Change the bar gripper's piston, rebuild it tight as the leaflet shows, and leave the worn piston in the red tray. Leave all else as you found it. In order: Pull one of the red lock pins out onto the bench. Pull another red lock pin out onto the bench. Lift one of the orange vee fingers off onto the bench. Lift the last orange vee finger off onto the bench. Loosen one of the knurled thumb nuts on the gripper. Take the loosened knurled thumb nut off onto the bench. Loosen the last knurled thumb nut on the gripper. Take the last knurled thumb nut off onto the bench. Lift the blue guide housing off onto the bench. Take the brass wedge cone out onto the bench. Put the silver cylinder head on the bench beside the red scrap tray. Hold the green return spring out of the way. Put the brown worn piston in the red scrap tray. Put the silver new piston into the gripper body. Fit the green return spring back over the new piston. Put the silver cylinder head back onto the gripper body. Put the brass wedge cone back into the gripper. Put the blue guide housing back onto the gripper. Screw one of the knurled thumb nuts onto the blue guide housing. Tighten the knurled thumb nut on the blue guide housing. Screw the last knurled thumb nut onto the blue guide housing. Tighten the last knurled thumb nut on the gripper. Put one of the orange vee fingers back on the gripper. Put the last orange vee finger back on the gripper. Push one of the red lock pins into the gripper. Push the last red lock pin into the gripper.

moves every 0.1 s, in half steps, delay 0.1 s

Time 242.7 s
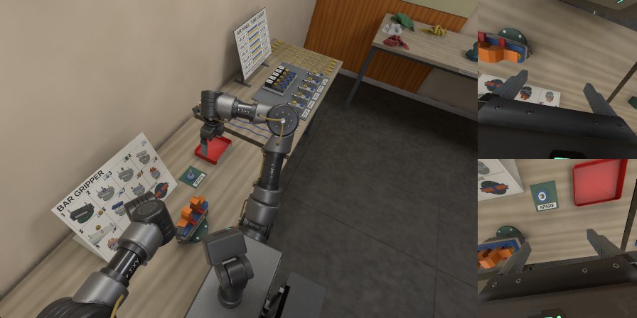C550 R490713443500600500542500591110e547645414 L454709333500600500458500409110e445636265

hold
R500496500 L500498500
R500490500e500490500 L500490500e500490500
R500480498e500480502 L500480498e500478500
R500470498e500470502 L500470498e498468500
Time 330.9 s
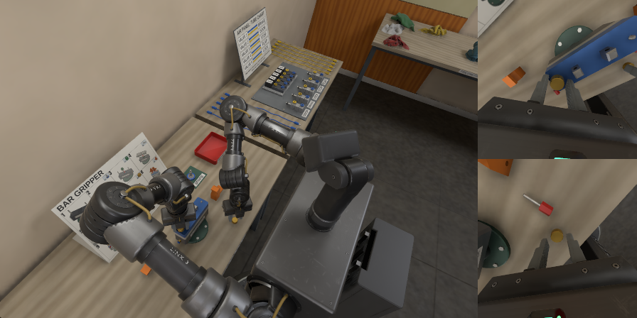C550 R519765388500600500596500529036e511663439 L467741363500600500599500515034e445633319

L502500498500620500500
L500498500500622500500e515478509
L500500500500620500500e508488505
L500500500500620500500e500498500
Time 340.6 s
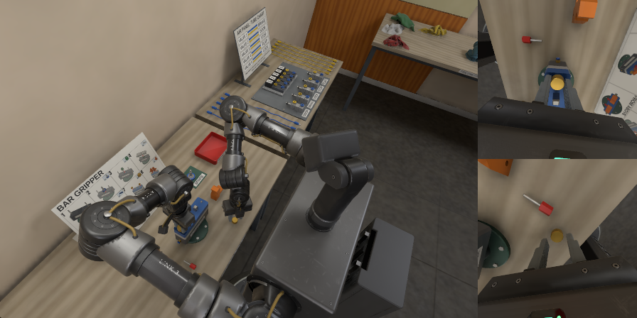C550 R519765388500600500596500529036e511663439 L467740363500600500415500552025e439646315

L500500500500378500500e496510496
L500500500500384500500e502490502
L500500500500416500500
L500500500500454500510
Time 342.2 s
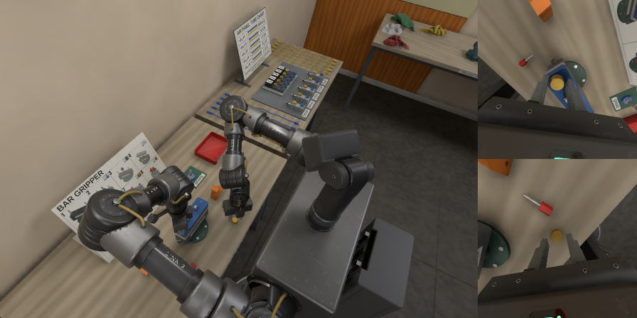C550 R519765388500600500596500529036e511663439 L467740363500600500474500596034e442638317

L500498498500622500500
L502498498500622500500
L502500500500620500500e513476507
L500500500500618500500
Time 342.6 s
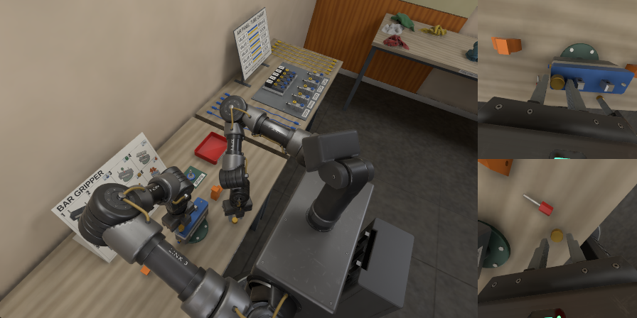C550 R519765388500600500596500529036e511663439 L467740362500600500568500573034e444634318

L500500500500620500500
L500498500500620500500
L500500500500620500500
L500500500502622500500e504494502
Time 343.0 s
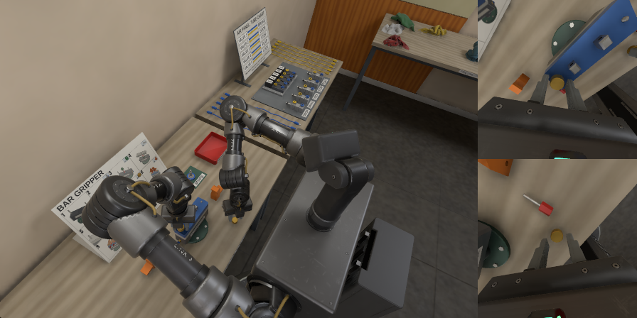C550 R519765388500600500596500529036e511663439 L467740362500600499600500494034e447629320

L500500500502620500500
L500500500500622500500e498500498
L500498500500622500500e498504498
L500500500500620500500
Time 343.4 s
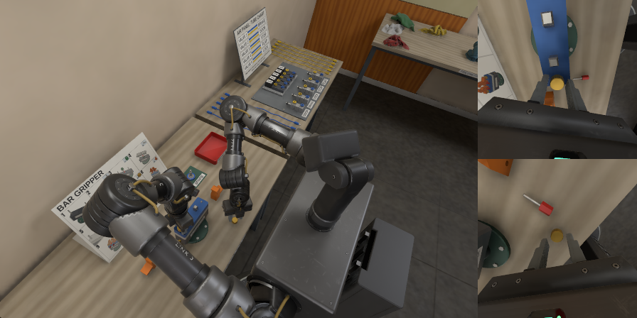C550 R519765388500600500596500529036e511663439 L467740362500600500557500418034e448628321

L500500500500618500500
L500500500500612500485
L500500500500578500500
hold
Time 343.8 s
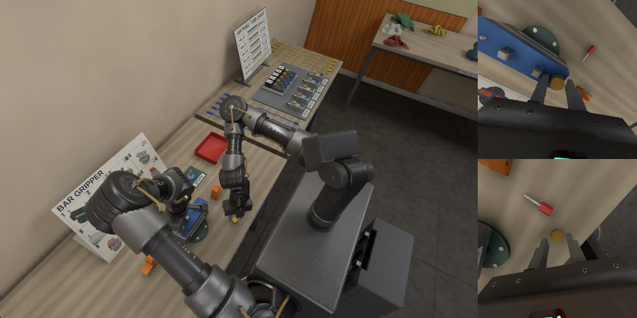C550 R519765388500600500596500529036e511663439 L467740362500600500478500403034e450627322

L500498500500466500500
L500498500500410500500e492508495
L500500500500384500500
L500500500500380500500
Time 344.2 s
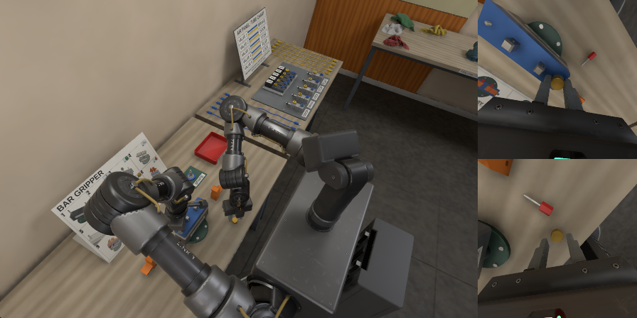C550 R519765388500600500596500529036e511663439 L467740363500600500502500400026e449627321

L500500500500380500500
L500500500500378500500e487520493
L500500500500378500490
L500500500500378500500
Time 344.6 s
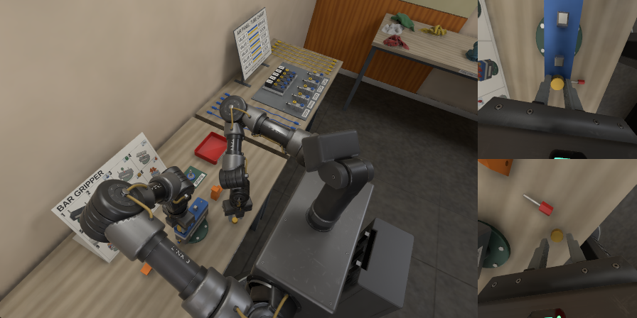C550 R519765388500600500596500529036e511663439 L467740363500600500586500448025e446631319

L500500500500378500500e489518493
L500500500500380500500
L500500500500378500500
L500500500500378500500e489516493
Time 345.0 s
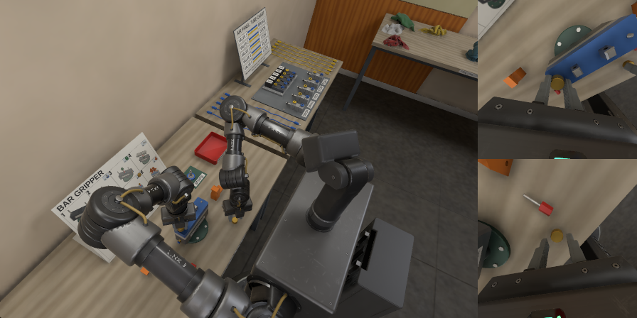C550 R519765388500600500596500529036e511663439 L467740363500600500594500534025e443635318

L500500500500378500500
L500500500500378500500
L500500500500380500500
L500500500500378500500e494518496
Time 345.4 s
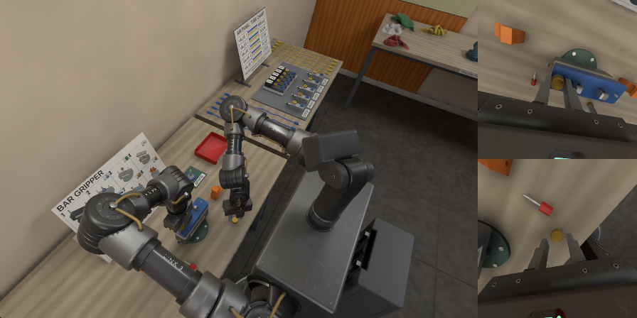C550 R519765388500600500596500529036e511663439 L467740363500600500542500591025e441640316

L500500500500380500500
L500500500500378500500
L500500500500378500500e494520496
L500500500500378500500
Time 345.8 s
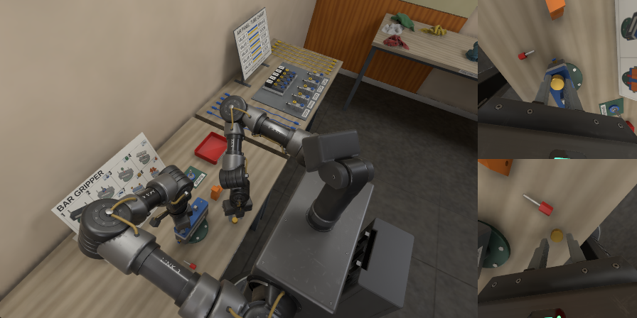C550 R519765388500600500596500529036e511663439 L467740362500600500455500590025e440644315

L500500500500378500500e498504498
L500500500500380500500e500490498
L500498500500378500500
L500498500500384500500e498508498
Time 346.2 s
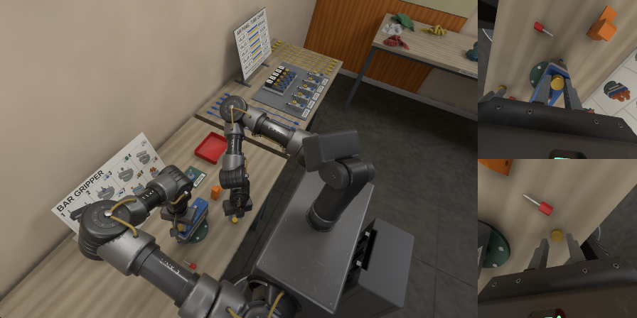C550 R519765388500600500596500529036e511663439 L467740363500600500400500510025e439645315

L500496500500416500500
L500494500500452500500
L500496500500478500500
hold
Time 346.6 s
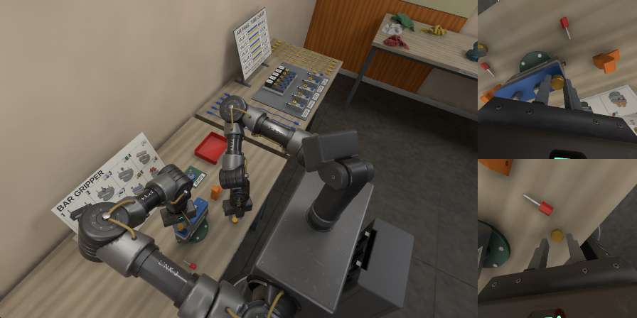C550 R519765388500600500596500529036e511663439 L467739362500600500410500457025e439647314

hold
L502486498
R500496500 L502476494e501466492
R500478500 L500484474500510500500e499460482
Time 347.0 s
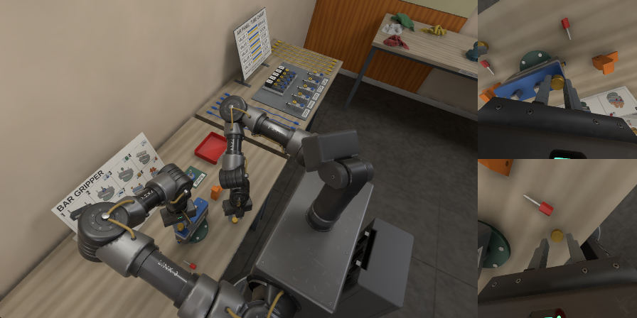C550 R519765388500600500596500529036e511663439 L467737362500600500410500457025e439646314

R498452498500504502506 L499504448500524500500e488480465
R484422495500520502500 L495528422500548500500e474506448
R465400490502536500514 L494546404500570500500e466526434
R441398484502548498500 L493564398500580500500e465542432
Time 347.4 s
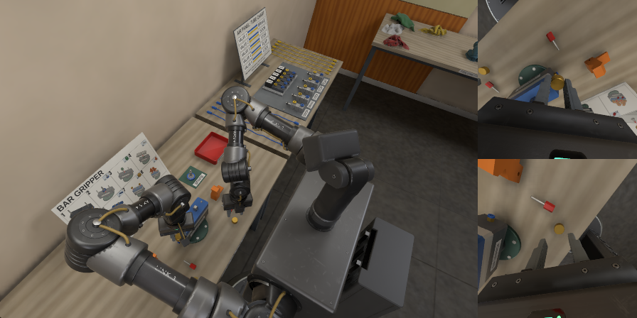C550 R518755388499600500597501523042e511653439 L467739353500600500403500475025e436642307

R418408479500556498511 L496576404500582500500e472554440
R398430477500558500500 L497580422500574500500e479560451
R388450475500558500503 L498580442498562500500
R386472476500554500500 L498564466498536500500
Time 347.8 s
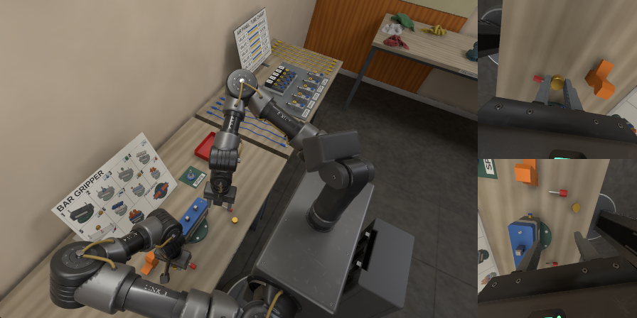C550 R501735383500600501599500483065e512633433 L466754333500600501405500532025e430653294

R390486475498546502500 L499546484500514500500
R419500481500526502500 L500524494
R447506488500510502500 L502514498
R474510494
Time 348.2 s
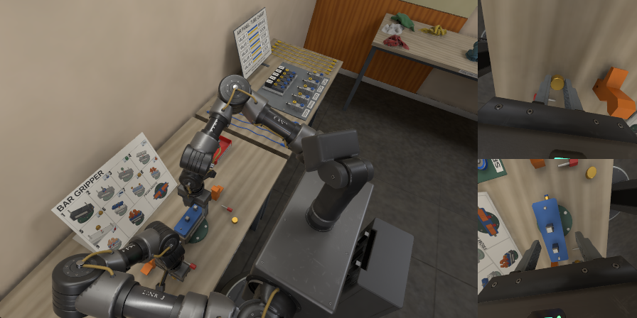C550 R478732378500600500588500452068e507633425 L465765328500600500412500547025e429662291

R486508499
R496506500 L500498502
hold
R500500500500500500500
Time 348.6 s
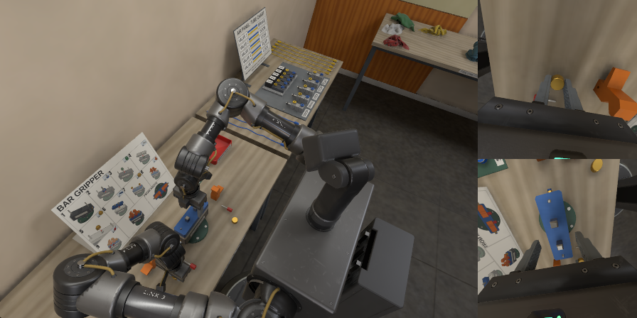C550 R475733378500600500588500452068e506635422 L465766328500600500412500547025e429663291

R500500500
R500502500 L500500500
R502516500 L500506500
R500532500 L500514500
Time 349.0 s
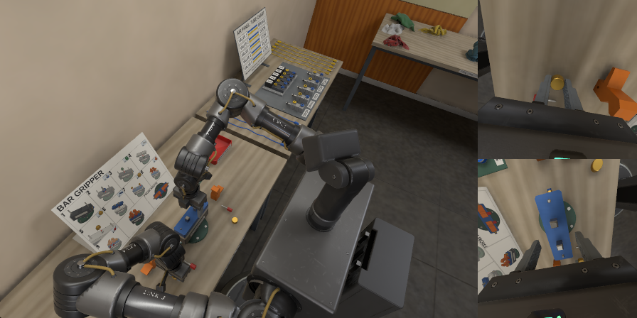C550 R475734377500600500588500452068e505635422 L465766328500600500412500547025e429663291

R500544500 L500516500500502500500
R500546500 L500516500
R500540500 L500512500
R500530500 L500508500
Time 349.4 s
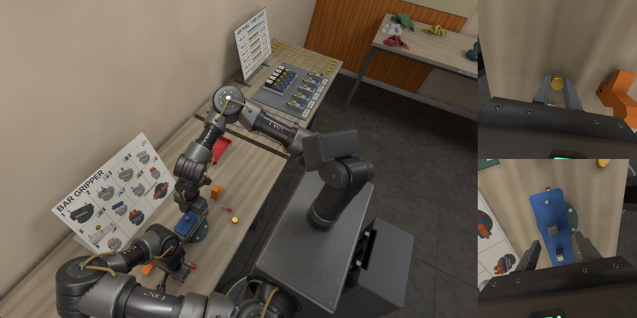C550 R475743377500600500588500452068e504641422 L465770328500600500412500548025e429666291

R502520500 L500504500
R502512500 L502504500
R500504500 L502502498
hold
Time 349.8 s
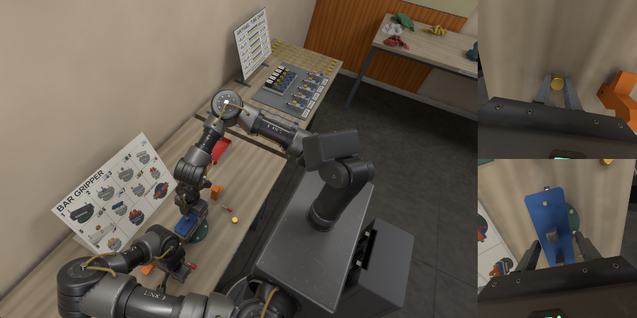C550 R475747377500600500588500452068e503645422 L465770328500600500412500548025e429667291

hold
R500500500500500500475 L500502500500500500511
hold
hold
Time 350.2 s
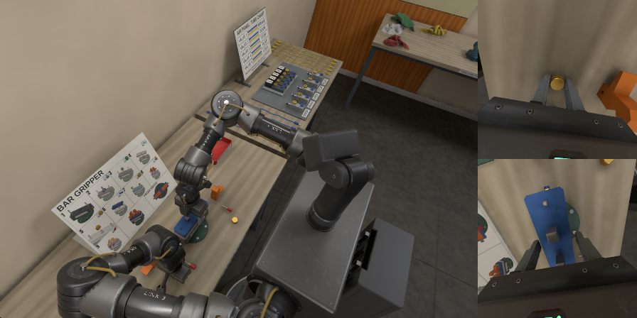C550 R475747377500600500588500452068e503645422 L465770328500600500412500548029e429667291

hold
hold
hold
hold
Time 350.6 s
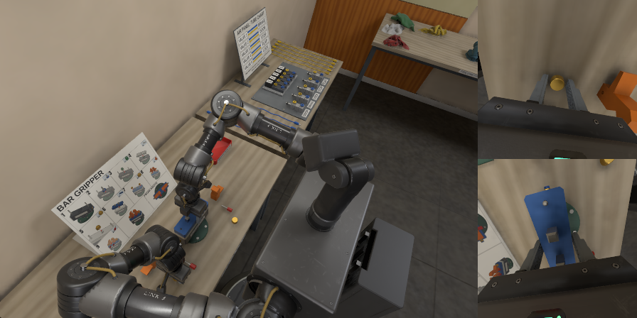C550 R475747378500600500588500452052e503645422 L465771328500600500412500548036e429667291

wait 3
R500478500e504478496 L500486500
R500456500 L500468500
R502434500 L500448502
R506426504 L502432506500504500500
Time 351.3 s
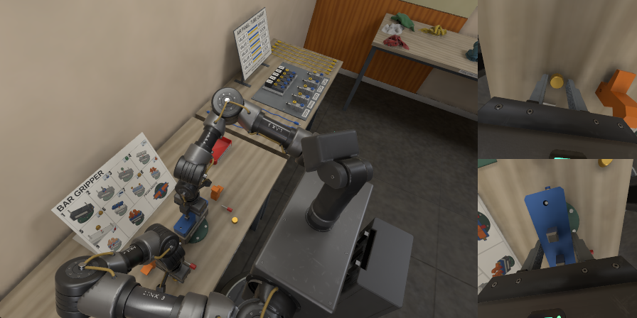C550 R475745378500600500588500452052e503641422 L465769328500600500412500548036e429665291

R524432522 L505420518500512500500e507426516
R545452547 L508414534500520500503
R569484572 L514418553500524500500
R584510589 L517428569498526500500
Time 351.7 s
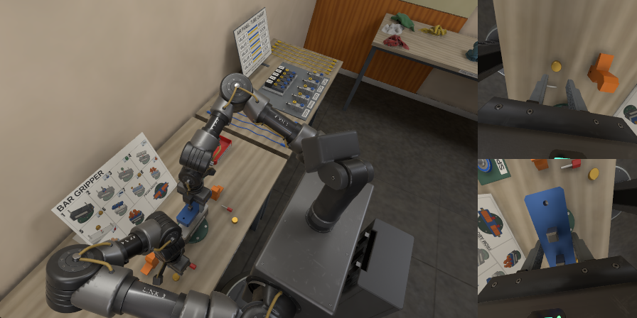C550 R480730382500600500588501452052e510631428 L466751331500600501416500555036e430650293

R588528592e564514588 L517444581498528500500
R586538588e566522584 L518458587500528500500
R584546585e567534580 L518470591500528500500
R584552583e573544579 L518478595500528500500
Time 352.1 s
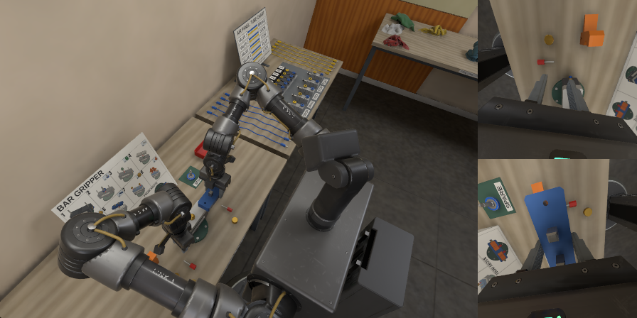C550 R498736401499600500588500452052e523634447 L469739348500600500429500571039e436640306

R580560581e573552569 L520490593500526500500
R577568579e585570574 L520500593502524500500
R569574570e585584564 L517510577502516500500
R558576558 L512514559502508500500
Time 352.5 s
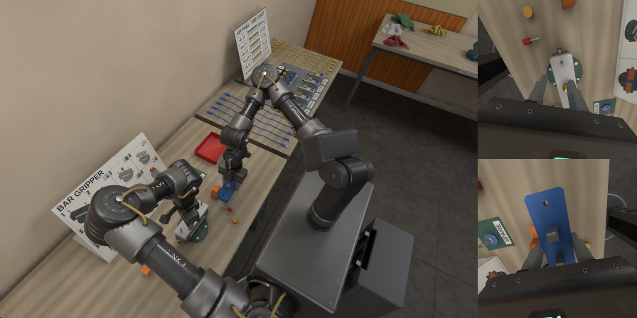C550 R513747417500600500588500453052e540646463 L473736365500600499443501582039e445638322

R539562538 L506516536
R519542519e527542514 L503514518
R506524504e516534507 L500510506
R500510500e510524503 L498506500
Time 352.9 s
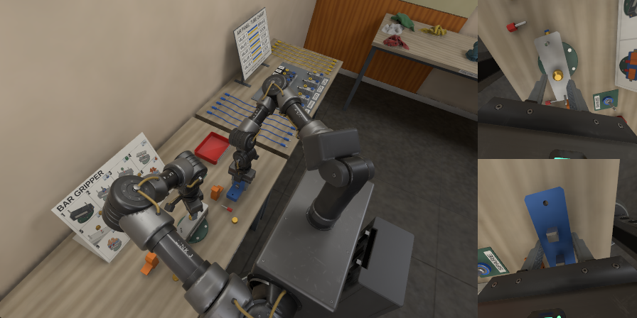C550 R524762428500600500588500452052e551660471 L475739377500600500447501585039e449642329

R500502500 L500504500
hold
hold
L500498498
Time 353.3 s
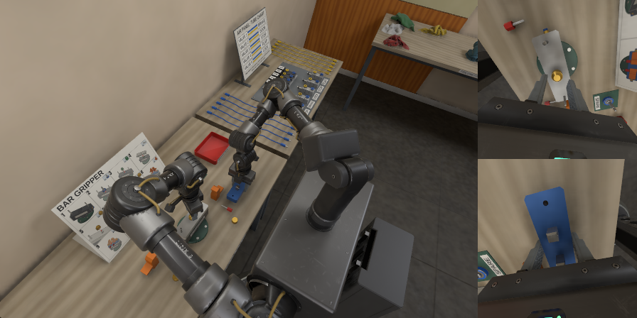C550 R524765428500600500588500452052e553664471 L475741378500600500447500585039e450643329

R498496498
hold
R500496498 L500500498
L500500496
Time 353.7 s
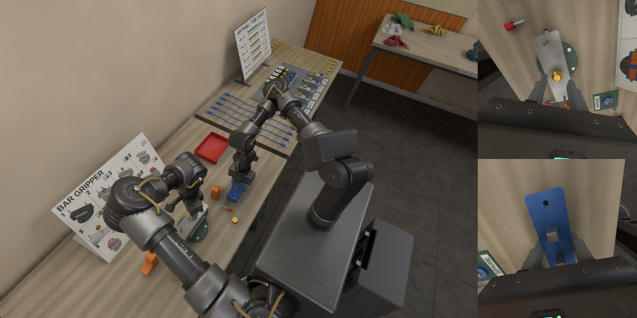C550 R524765428500600500588500452052e553664471 L475740378500600500447500585039e450642329

hold
hold
hold
R500506500 L500512500
R500516500 L500526500
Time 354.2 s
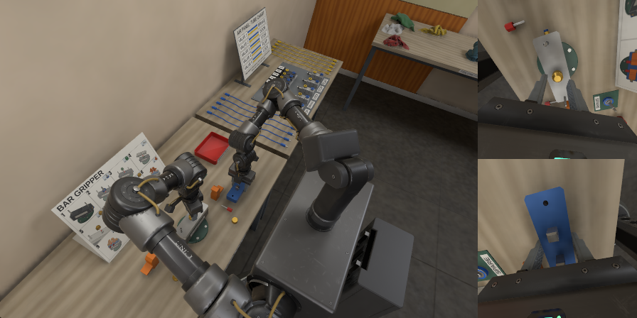C550 R524765428500600500588500452052e553664471 L475740377500600500447500585039e449642329

R500518500 L500528500
R500514498 L500522500500502502500
R500508498 L500516498
R502502498 L502510498500500500500
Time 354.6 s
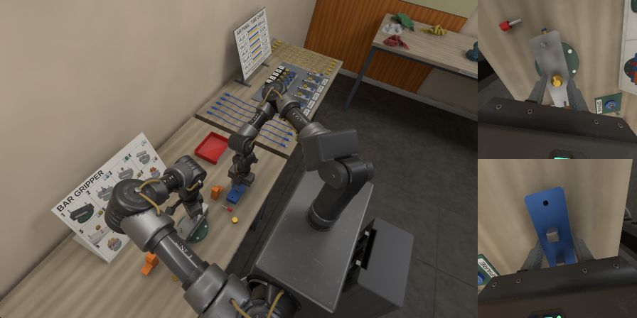C550 R524769428500600500588500452052e552667471 L475746378500600500448500585039e449646330

hold
R500498500
R500500500500500500516 L500498500500500500478
hold
R500500498 L500500500
